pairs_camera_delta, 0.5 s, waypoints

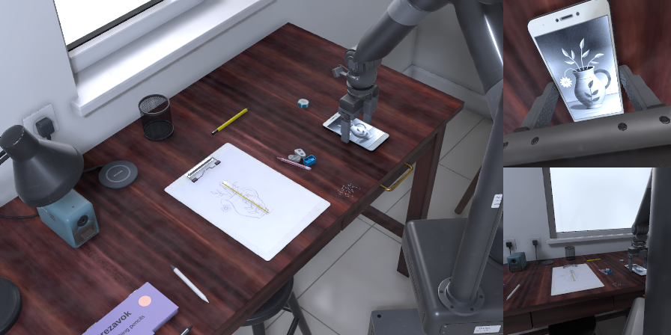R 276 -103 1812, 3 72 69, 68 -52 52, 85. Camera 1207, -4 -72 -69

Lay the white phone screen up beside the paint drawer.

position x=+0 y=+1 z=+1 rotation rx=+0.1 ry=+0.1 rz=+0.0 grip=+16
